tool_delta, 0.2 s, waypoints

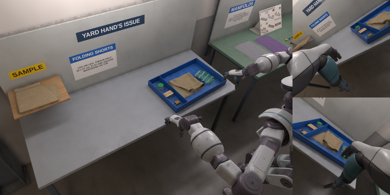R 741 1280 1373, -1 100 1, -61 -1 79, 105, tips 21 -5 154, 30 121 155, 6 121 155. L 228 1278 896, -1 100 1, 61 1 -79, 105, tips 21 5 153, 30 -121 155, 6 -120 155. Base. Camera 2328, 2 73 68, 100 -2 0

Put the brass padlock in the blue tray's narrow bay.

R500504503501500500499t500500500i500500500m500500500 L500496502499500500499t500500500i500501500m500500500 B502500500
